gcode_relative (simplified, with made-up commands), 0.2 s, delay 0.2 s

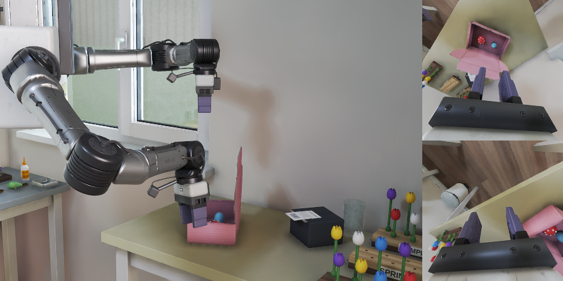R 449 -314 1073, 11 -14 -98, -38 91 -17, 50. L 512 -22 1325, 1 -2 -100, 11 99 -2, 28. Base. Camera 287 -1632 1573, 15 97 -21, 99 -15 2

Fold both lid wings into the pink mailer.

T1 G91 G1 X25.3 Y12.8 Z18.4 A6.2 B-4.1 C9.7 S27.7
T2 G91 G1 X23.6 Y17.3 Z-18.7 A-2.0 B-2.0 C-13.6 S28.4
